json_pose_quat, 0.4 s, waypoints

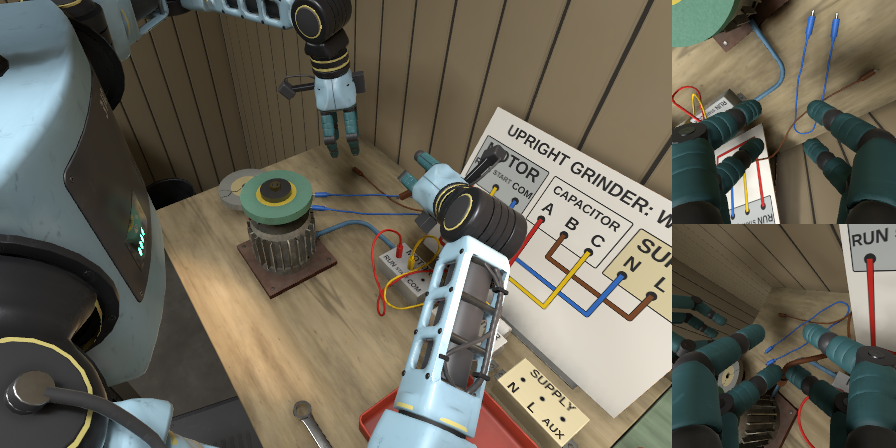R 509 93 1027, 22 87 -45, 61 -48 -63, 29, tips 19 -22 131, 19 23 131, -19 9 128, -19 -9 128. L 429 252 1019, 14 -5 -99, 35 94 0, 35, tips 19 26 131, 19 -25 131, -19 -25 132, -19 26 131. Base. Camera 216 -342 1453, 22 66 -72, 95 -33 -2
{"right": {"position": [0.509, 0.093, 1.027], "rotation": [0.456, -0.821, -0.227, -0.259], "gripper": 0.029, "thumb": [0.019, -0.022, 0.131], "index": [0.019, 0.023, 0.131], "middle": [-0.019, 0.009, 0.128], "ring": [-0.019, -0.009, 0.128]}, "left": {"position": [0.429, 0.252, 1.019], "rotation": [0.072, 0.175, 0.982, -0.010], "gripper": 0.035, "thumb": [0.019, 0.026, 0.131], "index": [0.019, -0.025, 0.131], "middle": [-0.019, -0.025, 0.132], "ring": [-0.019, 0.026, 0.131]}, "base": [0.000, 0.000, 0.000]}

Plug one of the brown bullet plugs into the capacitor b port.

{"right": {"position": [0.519, 0.016, 1.010], "rotation": [0.281, -0.845, -0.194, -0.411], "middle": [-0.019, -0.005, 0.121], "ring": [-0.019, 0.005, 0.120]}, "left": {"position": [0.428, 0.302, 0.960], "rotation": [0.023, 0.169, 0.985, -0.004], "index": [0.019, -0.026, 0.131], "middle": [-0.019, -0.026, 0.132]}}
